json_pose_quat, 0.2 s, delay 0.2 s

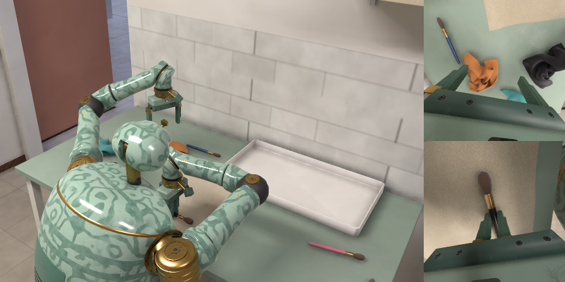R 372 92 19, -1 0 -100, -96 -27 1, 14. L 546 387 181, -1 -1 -100, -99 12 1, 110. Base. Camera -290 -861 972, 57 65 -50, 76 -64 2
{"right": {"position": [0.372, 0.092, 0.019], "rotation": [0.002, 0.796, -0.606, -0.003], "gripper": 0.014}, "left": {"position": [0.546, 0.387, 0.181], "rotation": [0.005, 0.665, -0.747, -0.001], "gripper": 0.110}, "base": [0.000, 0.000, 0.000]}

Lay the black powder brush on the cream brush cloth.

{"right": {"position": [0.372, 0.092, 0.015], "gripper": 0.010}}
